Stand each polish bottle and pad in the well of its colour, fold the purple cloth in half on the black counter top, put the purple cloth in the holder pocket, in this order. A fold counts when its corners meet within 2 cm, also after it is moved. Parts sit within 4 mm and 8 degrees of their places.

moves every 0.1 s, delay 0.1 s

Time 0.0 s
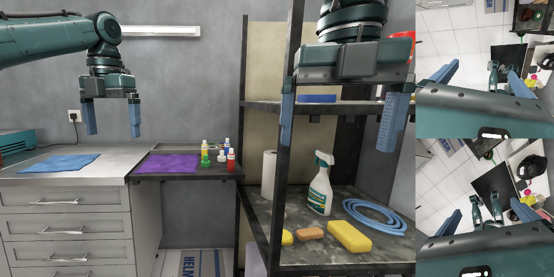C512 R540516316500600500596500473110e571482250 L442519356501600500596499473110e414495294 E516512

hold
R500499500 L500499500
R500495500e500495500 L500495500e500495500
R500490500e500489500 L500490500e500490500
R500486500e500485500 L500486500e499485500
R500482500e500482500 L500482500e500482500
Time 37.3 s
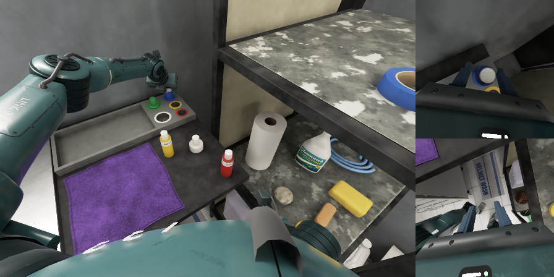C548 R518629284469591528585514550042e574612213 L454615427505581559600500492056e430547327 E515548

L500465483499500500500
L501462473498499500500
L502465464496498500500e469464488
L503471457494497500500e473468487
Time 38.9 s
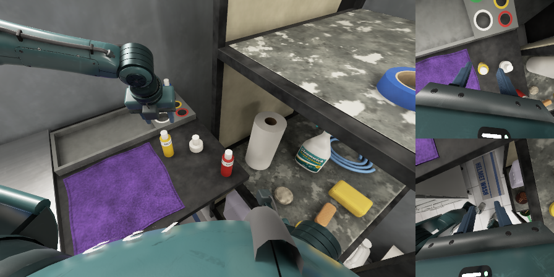C548 R518629284469591528585514551042e574612213 L462593353497594535600500509056e397518310 E515548

L501511496
L500505499
hold
hold
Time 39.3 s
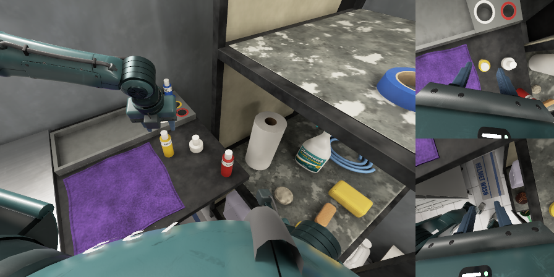C548 R518629284469591528585514550042e574612213 L463597351497594534600500509056e396522311 E515548

L501510501
L501521503
L501530504
L500534505
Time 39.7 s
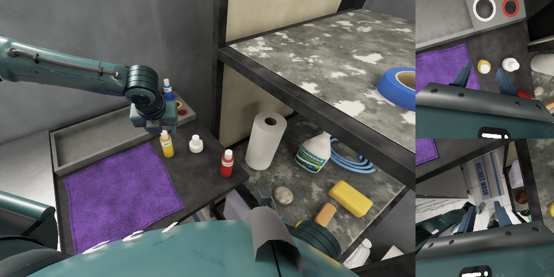C548 R518629284469591528585514550042e574612213 L463603352497594534600500509056e397524312 E515548

L500532504
L500527503500500500492e504518505
L500520502e502516503
L500514501500500500477e502509502
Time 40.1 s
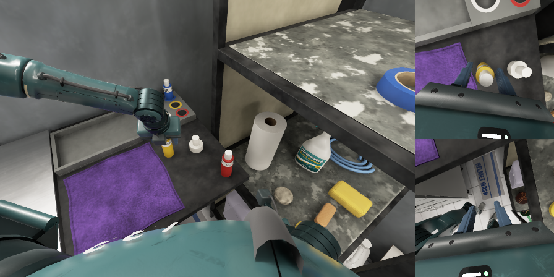C548 R518629284469591528585514550042e574612213 L463617354496594534600500509048e400532315 E515548

L500507501
L500502501
hold
hold
L500489503
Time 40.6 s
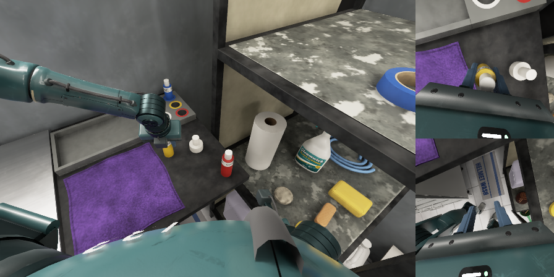C548 R518629284469591528585514550042e574612213 L463620355497594534600500509033e401534316 E515548

L500477509
L500471524
L500472539
L500479549e513490507
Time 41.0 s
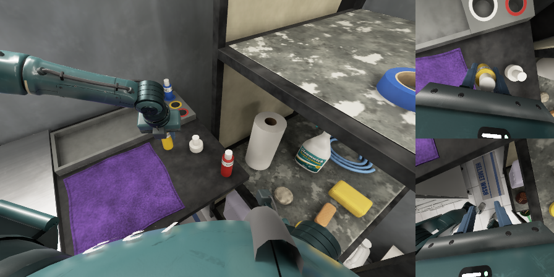C548 R518629284469591528585514550042e574612213 L463613357497594534600500509033e400531315 E515548

L500485553501500500500e518494510
L500489553e522499512
L500492553
L499495554
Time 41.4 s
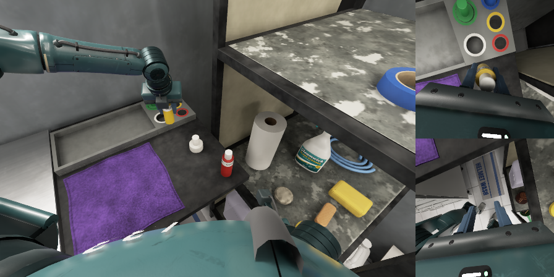C548 R518629284469591528585514550042e574612213 L463604382497594534600500509033e408528320 E515548

L499497554
L500502551501500501500
L500507545
L500512530
